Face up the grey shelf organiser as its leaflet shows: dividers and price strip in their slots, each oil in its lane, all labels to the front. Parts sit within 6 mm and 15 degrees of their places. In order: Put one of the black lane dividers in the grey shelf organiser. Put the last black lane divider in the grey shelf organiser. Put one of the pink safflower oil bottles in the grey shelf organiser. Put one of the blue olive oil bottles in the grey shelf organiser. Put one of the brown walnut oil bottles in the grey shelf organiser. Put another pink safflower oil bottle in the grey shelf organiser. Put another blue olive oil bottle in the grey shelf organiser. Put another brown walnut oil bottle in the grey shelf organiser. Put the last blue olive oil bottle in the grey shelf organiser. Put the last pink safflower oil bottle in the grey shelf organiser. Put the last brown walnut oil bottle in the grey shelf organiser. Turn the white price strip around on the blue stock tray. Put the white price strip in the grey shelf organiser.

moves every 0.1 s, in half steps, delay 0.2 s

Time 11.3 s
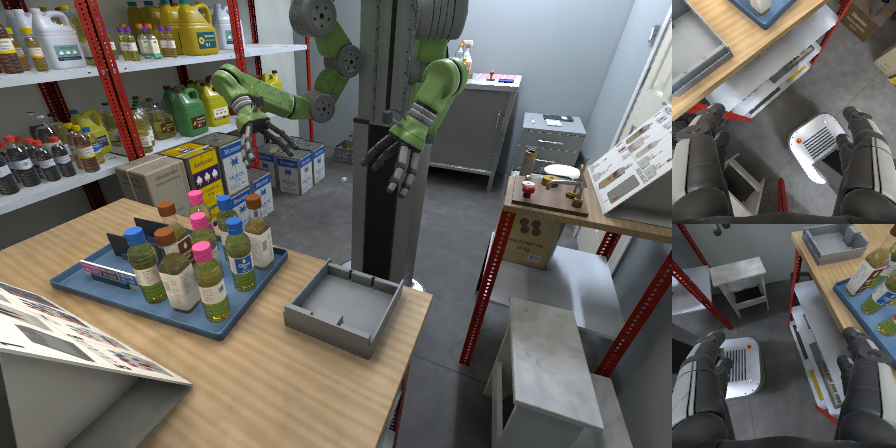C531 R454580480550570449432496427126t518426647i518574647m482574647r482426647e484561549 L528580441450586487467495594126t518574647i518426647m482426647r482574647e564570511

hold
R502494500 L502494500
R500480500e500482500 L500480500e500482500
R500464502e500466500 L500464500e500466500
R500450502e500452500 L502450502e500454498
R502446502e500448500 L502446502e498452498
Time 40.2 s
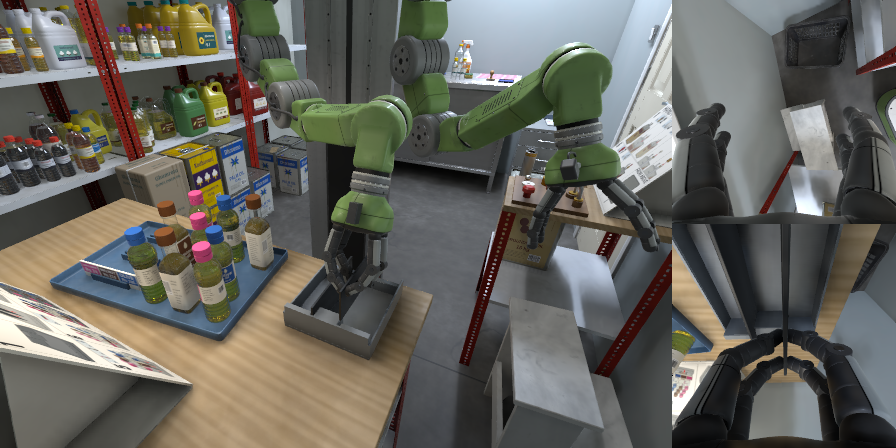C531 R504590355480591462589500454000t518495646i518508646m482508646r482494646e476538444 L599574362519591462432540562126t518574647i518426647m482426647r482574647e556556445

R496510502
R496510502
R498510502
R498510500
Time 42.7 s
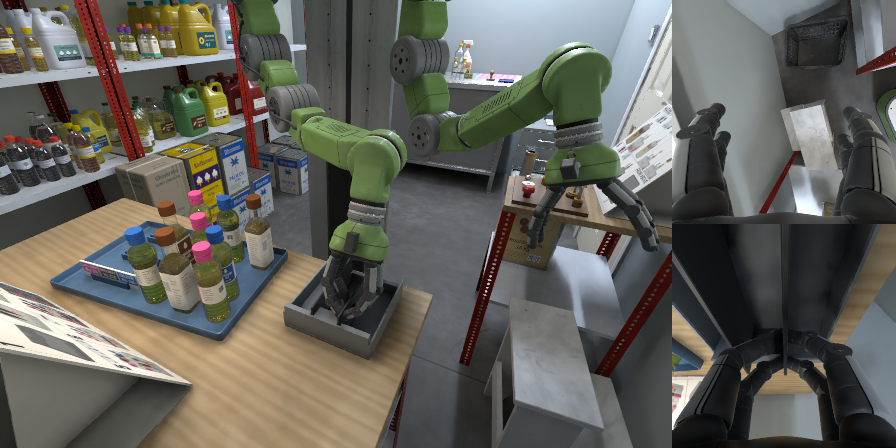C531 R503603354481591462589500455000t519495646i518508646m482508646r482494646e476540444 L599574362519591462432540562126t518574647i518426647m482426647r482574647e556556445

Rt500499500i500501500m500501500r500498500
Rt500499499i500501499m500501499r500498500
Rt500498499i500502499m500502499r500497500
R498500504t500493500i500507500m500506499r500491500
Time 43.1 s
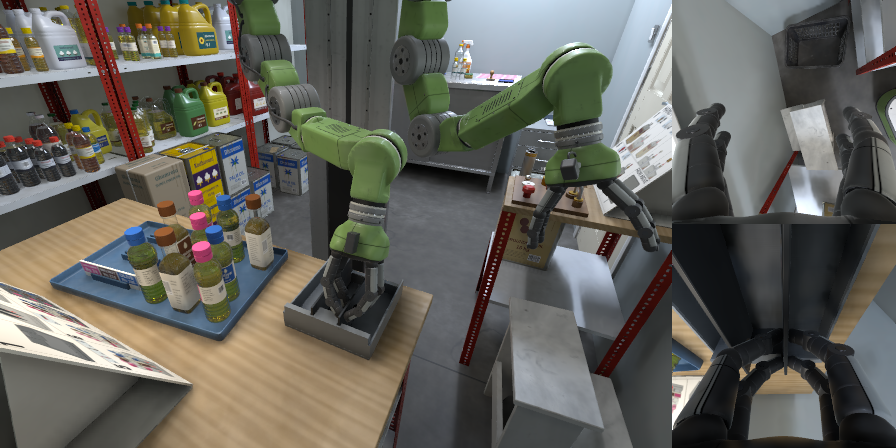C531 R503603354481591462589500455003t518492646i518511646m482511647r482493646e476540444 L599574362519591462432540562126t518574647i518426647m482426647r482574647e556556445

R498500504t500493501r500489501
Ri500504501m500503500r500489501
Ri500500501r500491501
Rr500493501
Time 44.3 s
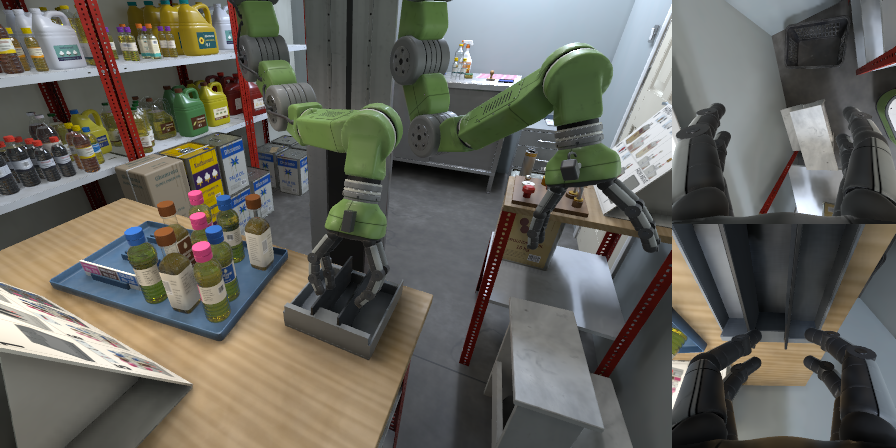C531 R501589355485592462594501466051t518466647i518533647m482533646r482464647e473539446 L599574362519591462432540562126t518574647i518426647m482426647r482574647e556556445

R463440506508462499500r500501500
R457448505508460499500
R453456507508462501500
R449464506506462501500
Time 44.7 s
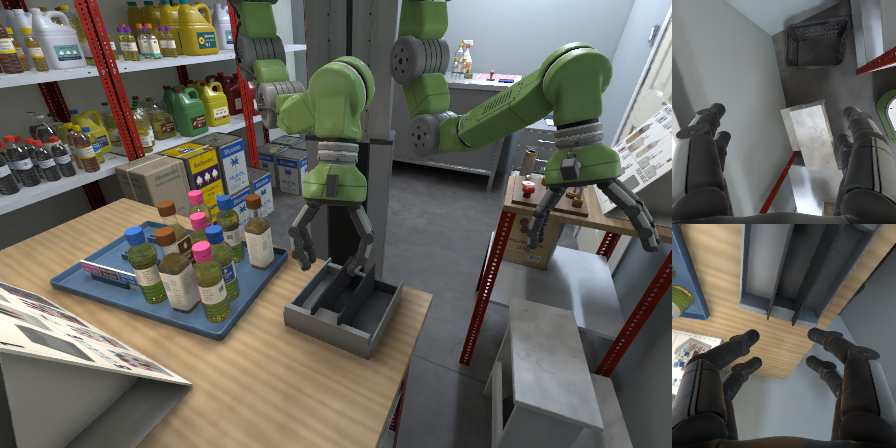C531 R495576355496593465600502493053t518465647i518535647m482535647r482464647e468538446 L599574362519591462432540562126t518574647i518426647m482426647r482574647e556556445

R447472506504462498500
R443480508502462498500
R441484507502462500500
R441490509502462498500
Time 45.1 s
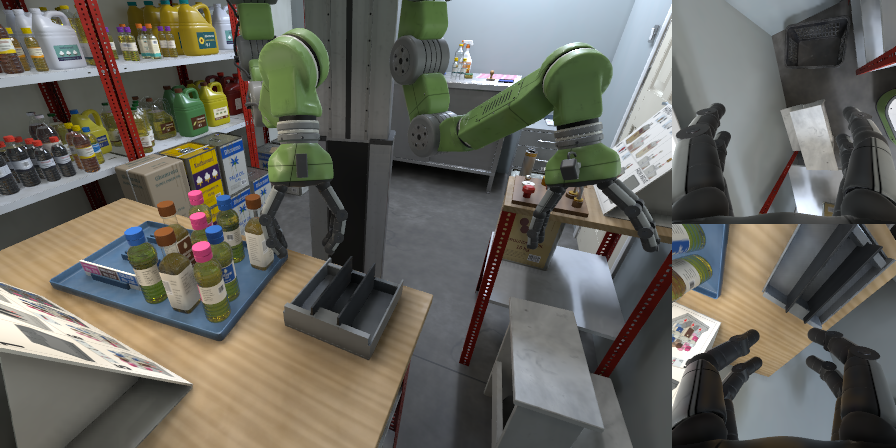C531 R484570357506594468598501521053t518465647i518535647m482535647r482465647e462538447 L599574362519591462432540562126t518574647i518426647m482426647r482574647e556556445

R441496509500462498500
R437498509498462498500
R435498509498462498500
R430498510498462498500
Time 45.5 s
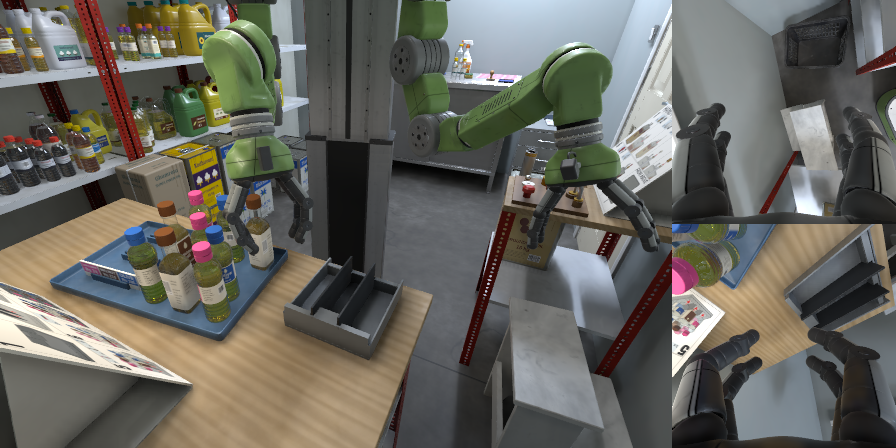C531 R472569358516594471588500548053t518465647i518535647m482535647r482465647e455539448 L599574362519591462432540562126t518574647i518426647m482426647r482574647e556556445

R426500510496462498500
R422500509496466498500
R422500511496470498500
R435498509498478498500
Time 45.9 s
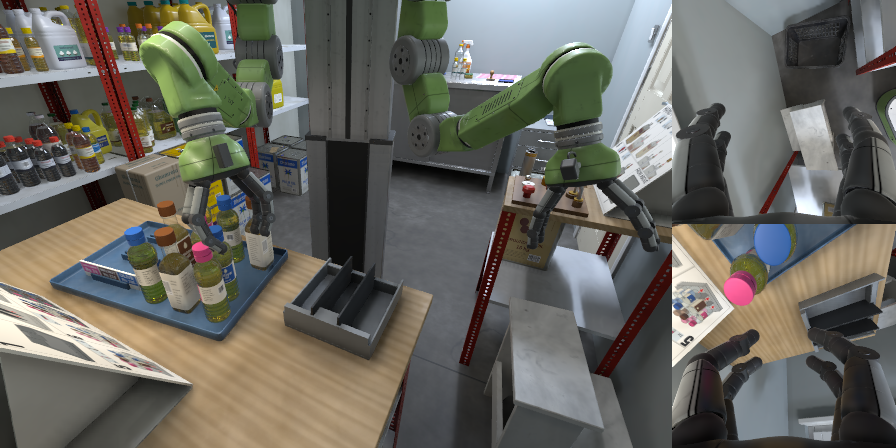C531 R457569360525593474572500569053t518465647i518535647m482535647r482465647e448539448 L599574362519591462432540562126t518574647i518426647m482426647r482574647e556556445

R453498507
R473498505500496500500
hold
hold
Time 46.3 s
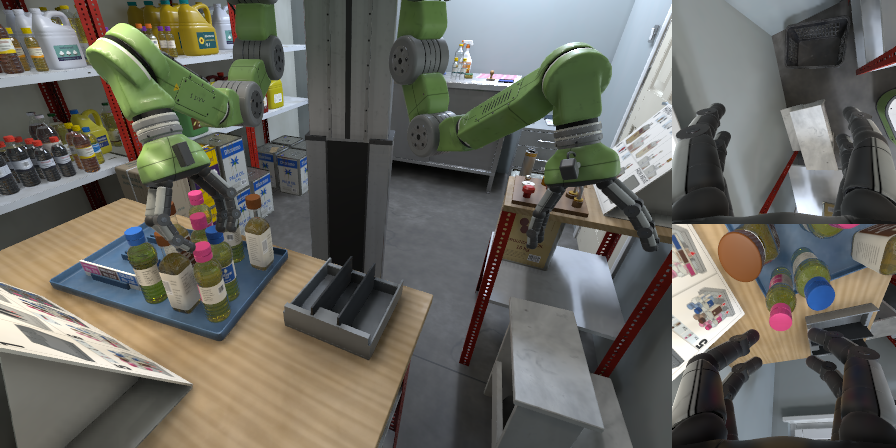C531 R447569361529593476564500577053t518465647i518535647m482535647r482465647e444538447 L599574362519591462432540562126t518574647i518426647m482426647r482574647e556556445

R500514502t500501500i500499500m500499500r500501500
R500530502t500507500i500493500m500493500r500507500
R498536502t500512500i500488500m500488500r500512500
R498530502t500512500i500488500m500488500r500512500
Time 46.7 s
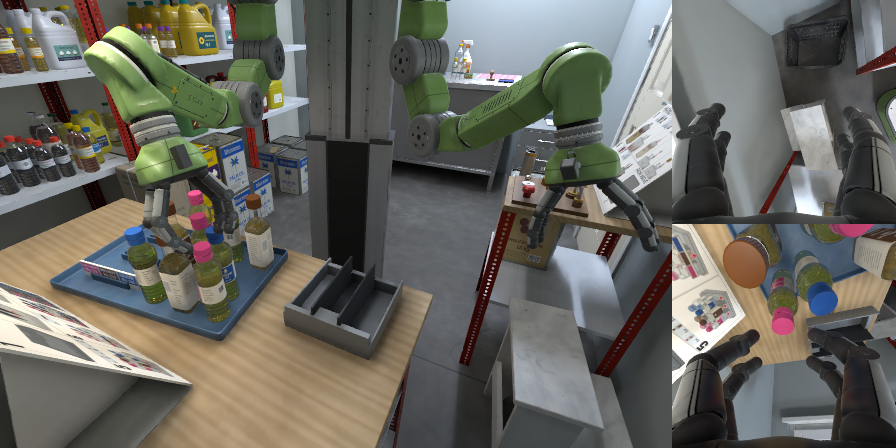C531 R447572361529593476564500577050t518467647i518533647m482533647r482466647e444539447 L599574362519591462432540562126t518574647i518426647m482426647r482574647e556556445

R498518504t500513500i500487500m500488500r500512500
Rt500513500i500487500m500487500r500512500
Rt500505500i500492500m500489500r500512500
Rt500508496i500486494m500490495r500510496
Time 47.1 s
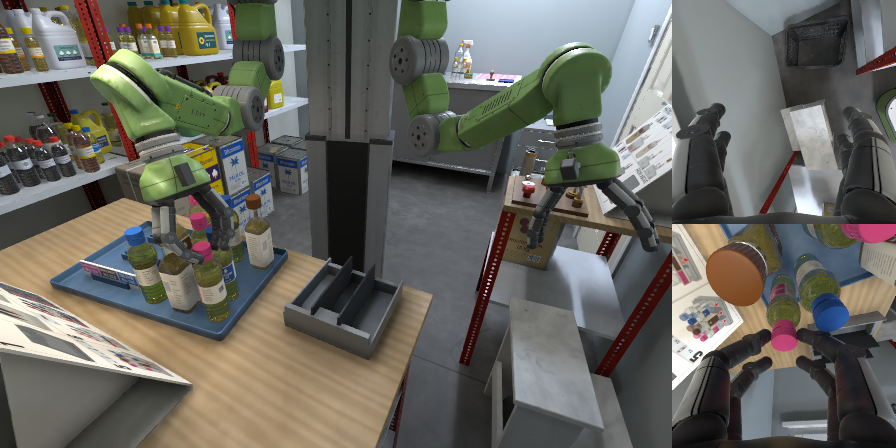C531 R446576361529593476564500577024t518481648i518521648m482518647r482481647e444541448 L599574362519591462432540562126t518574647i518426647m482426647r482574647e556556445

Rt500516491i500473486m500481489r500519489
Rt500524487i500465480m500475484r500524484
R500498500i500467482m500482489r500518489
Rt500526488i500466482m500482490r500518490
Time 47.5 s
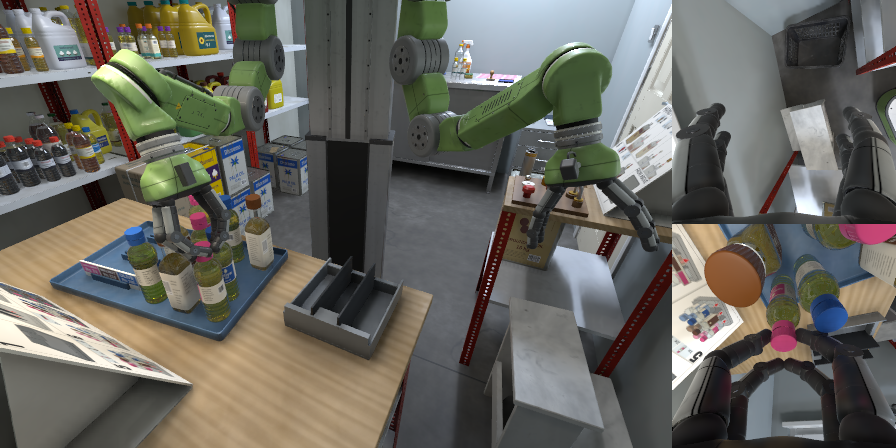C531 R446577361529593476564500577021t518481646i518519646m482505641r482494641e444541448 L599574362519591462432540562126t518574647i518426647m482426647r482574647e556556445

hold
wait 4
R498496504
hold
R500496502
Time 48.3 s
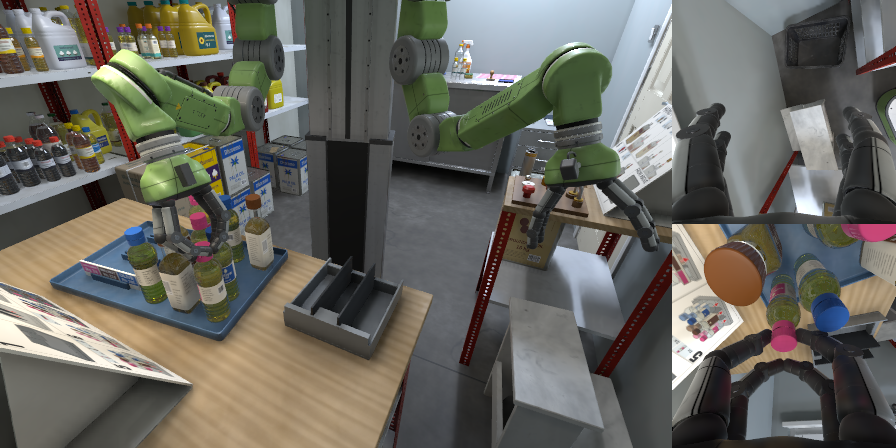C531 R447577361529593476564500577021t518482646i518519646m482505641r482494641e444541448 L599574362519591462432540562126t518574647i518426647m482426647r482574647e556556445

hold
R500494502
R500482504
R500466504500502500500
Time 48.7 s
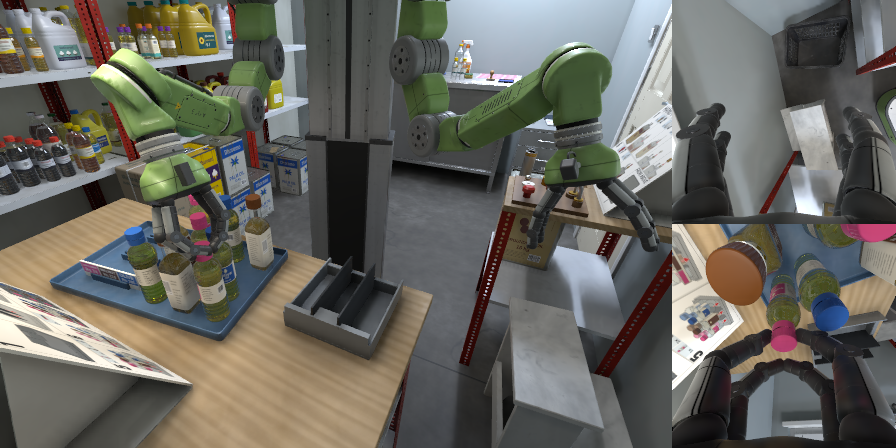C531 R447576361529593476564500577021t518482646i518519646m482505641r482494641e444541448 L599574362519591462432540562126t518574647i518426647m482426647r482574647e556556445

R504448500500512500500
R508434499500524500500
R514434498500532500500
R523442496500536500500e512486497
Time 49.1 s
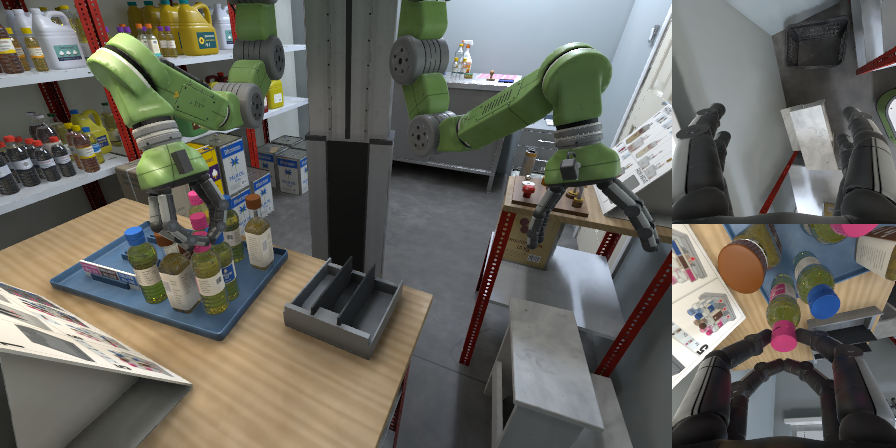C531 R447568361527593474569500573021t518482646i518519646m482505641r482494641e445537448 L599574362519591462432540562126t518574647i518426647m482426647r482574647e556556445

R529454495500538500500e517492496
R535462494500540500500
R537470494500538500500
R537478494500538500500
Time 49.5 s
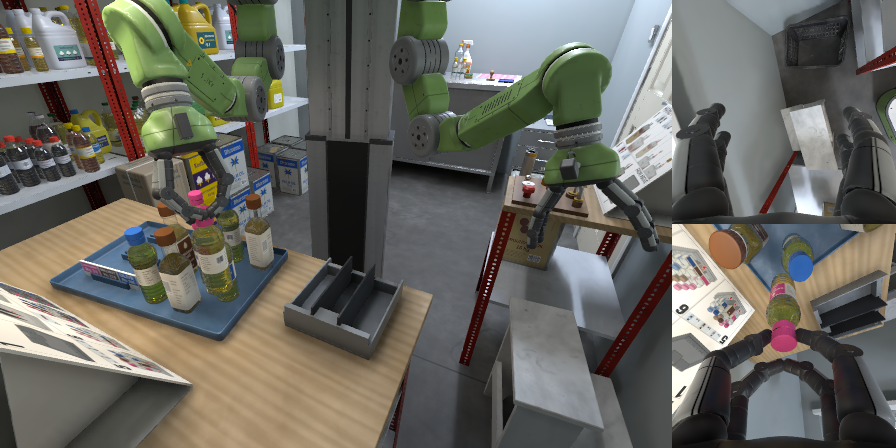C531 R452557359519593468585501552021t518482646i518519646m482505641r482494641e448535447 L599574362519591462432540562126t518574647i518426647m482426647r482574647e556556445

R537484494500538500500
R537490494500538500500
R539494494500538498500
R537496496500538498500
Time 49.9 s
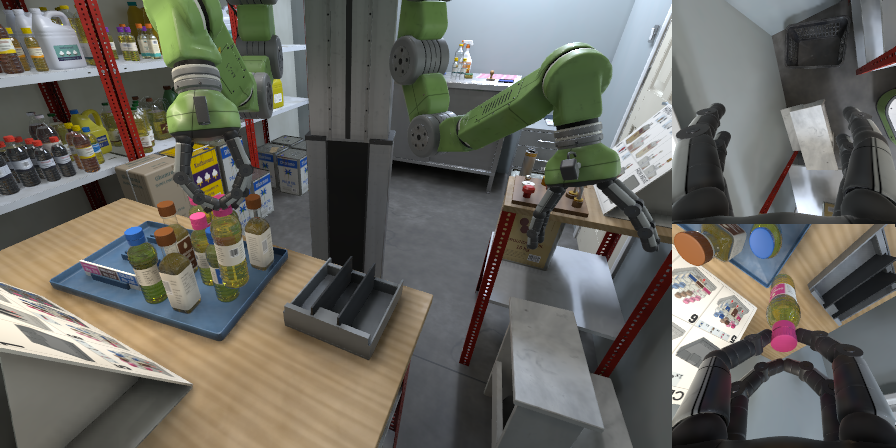C531 R460554357509593464597501526021t518482646i518519646m482505641r482494641e453534447 L599574362519591462432540562126t518574647i518426647m482426647r482574647e556556445

R537498496498538500500
R537496496498538500500
R535498496500538500500
R535496496500538500500
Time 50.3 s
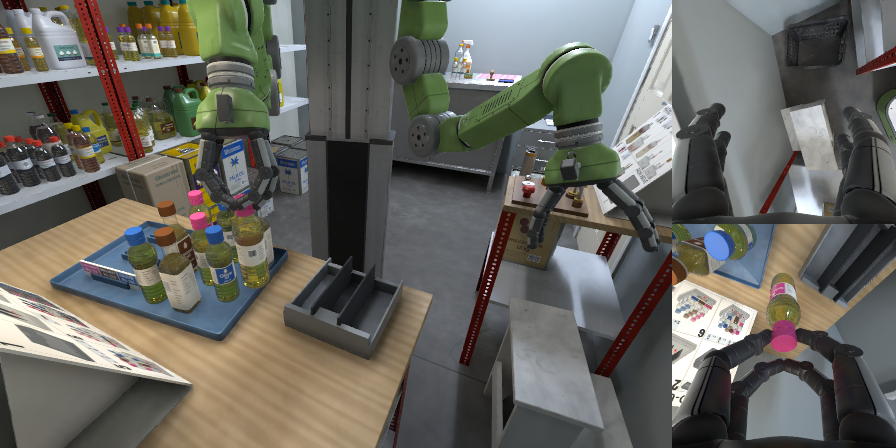C531 R467553355499593462600500498021t518482646i518519646m482505641r482494641e458532446 L599574362519591462432540562126t518574647i518426647m482426647r482574647e556556445

R534498498500538500500
R534496498500538500500
R534498498500538500500
R537498496498538500500
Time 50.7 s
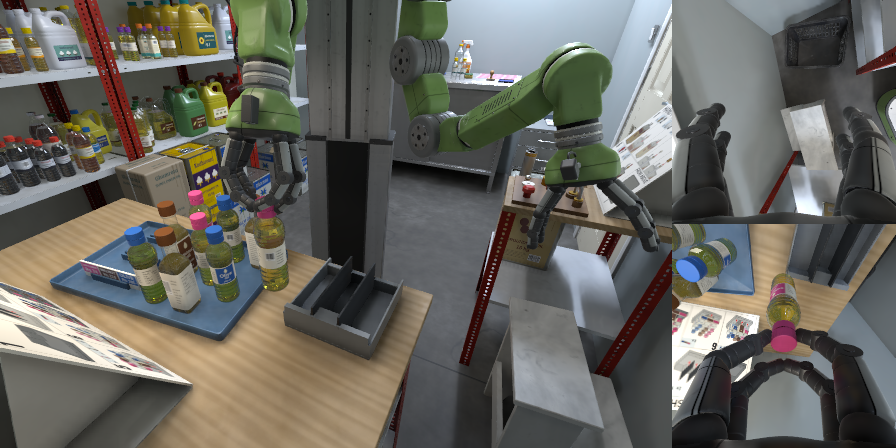C531 R475553354489593464596500471021t518482646i518519646m482505641r482494641e464529443 L599574362519591462432540562126t518574647i518426647m482426647r482574647e556556445

R536498498498538500500
R538496498500538498500
R538496498500538498500
R541496496498540500500
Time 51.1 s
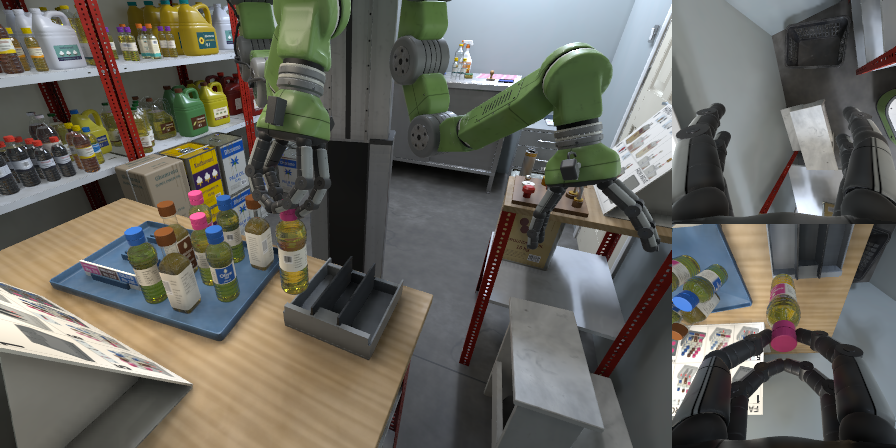C531 R482553353479592468584500445021t518482646i518519646m482505641r482494641e470524439 L599574362519591462432540562126t518574647i518426647m482426647r482574647e556556445

R543498497498538500500
R547498497500538498500e538466470
R549500497500538498500e540464464
R553502496500538500500
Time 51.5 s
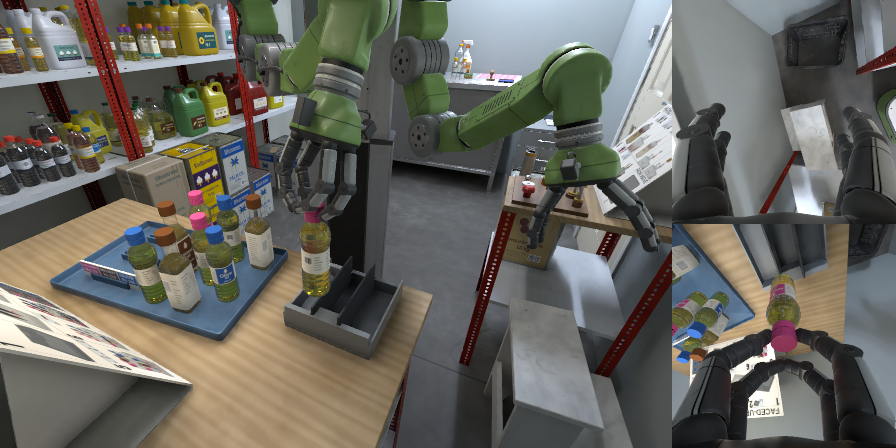C531 R491553352471592475565500424021t518482646i518519646m482505641r482494641e477517433 L599574362519591462432540562126t518574647i518426647m482426647r482574647e556556445

R555508496498536500500
R553512496498530498500
R538516498498518498500
R522516500498508498500
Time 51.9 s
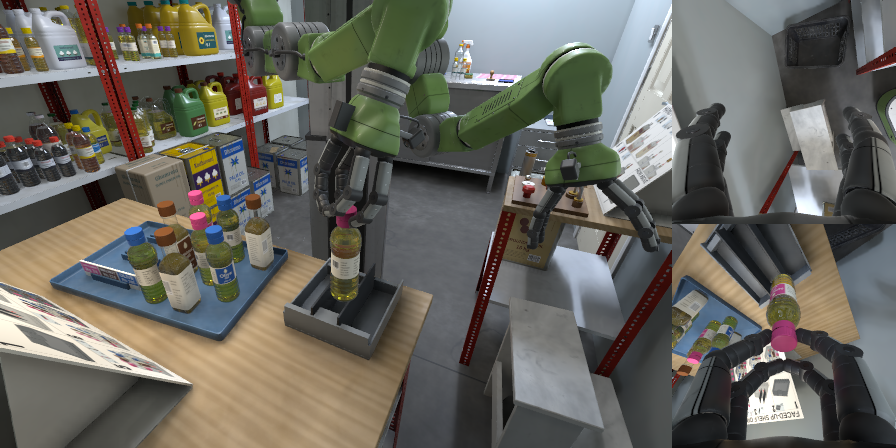C531 R502555351465592484542500409021t518482646i518519646m482505641r482494641e486508426 L599574362519591462432540562126t518574647i518426647m482426647r482574647e556556445

R508510503
hold
R498498504
hold
